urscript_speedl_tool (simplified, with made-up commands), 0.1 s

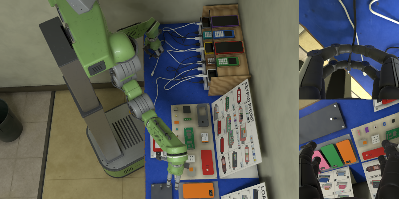R 25 1520 428, 0 100 0, 29 0 96, 126, tips 18 -74 147, 18 74 147, -18 74 147, -18 -74 147. L -82 1680 1186, 0 100 0, 82 0 -57, 0, tips 18 11 129, 18 -1 130, -18 -9 131, -18 10 130. Base. Camera 2527, -6 88 46, 100 6 0

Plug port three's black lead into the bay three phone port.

right: speedl(in_tool([0.000, 0.000, 0.000, 0.00, 0.00, 0.00]), a=5)
right: rq_move(0)
right: set_thumb([0.000, 0.000, 0.000])
right: set_index([0.000, 0.000, 0.000])
right: set_middle([0.000, 0.000, 0.000])
right: set_ring([0.000, 0.000, 0.000])
left: speedl(in_tool([0.044, -0.017, -0.197, -0.01, 0.01, -1.25]), a=5)
left: rq_move(255)
left: set_thumb([0.000, 0.000, 0.000])
left: set_index([0.000, 0.000, 0.000])
left: set_middle([0.000, 0.000, 0.000])
left: set_ring([0.000, 0.000, 0.000])
set_base([0.000, 0.000, 0.00])
